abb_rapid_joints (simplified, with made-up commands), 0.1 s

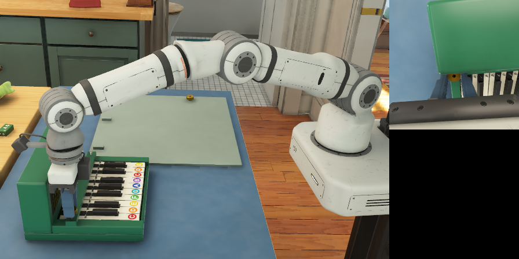R joints -19 66 39 0 75 25, 765 248 966, 0 0 -100, -10 -100 0, 24. Torso joints 551. Camera 647 1046 1571, -15 -87 -47, -99 14 5
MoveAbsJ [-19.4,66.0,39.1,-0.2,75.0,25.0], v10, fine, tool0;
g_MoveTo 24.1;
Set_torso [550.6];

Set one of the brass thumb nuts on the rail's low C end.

MoveAbsJ [-19.4,66.2,39.4,-0.2,74.5,25.0], v20, fine, tool0;
g_MoveTo 0.0;
